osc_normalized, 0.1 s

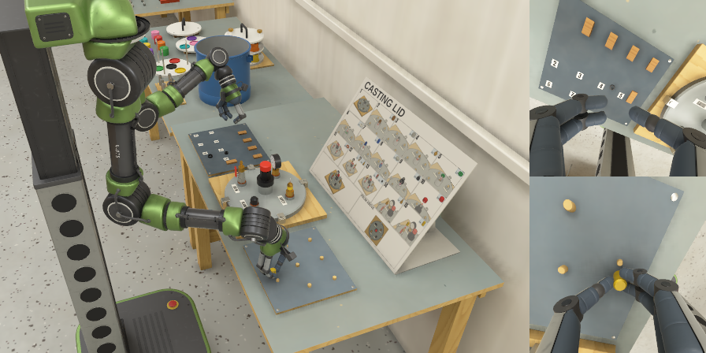R 398 -346 855, 0 0 -100, -93 -38 0, 7, tips 0 -13 145, 12 11 146, -12 13 147. L 487 302 972, 0 0 -100, 38 -92 0, 26, tips 0 22 129, 12 -21 131, -12 -21 131. Base. Camera -10 -1317 1987, 29 74 -60, 93 -36 1

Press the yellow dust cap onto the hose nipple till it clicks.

[0.002, 0.007, 0.045, 0.000, 0.001, 0.014, 1.00, 0.000, 0.000, 0.000, 0.000, 0.000, 0.000, 0.000, 0.000, 0.000, 0.000, 0.000, 0.000, 0.000, 0.000, 0.000, 0.59, 0.000, 0.000, 0.000, 0.000, 0.000, 0.000, 0.000, 0.000, 0.000, 0.000, 0.000, 0.000]
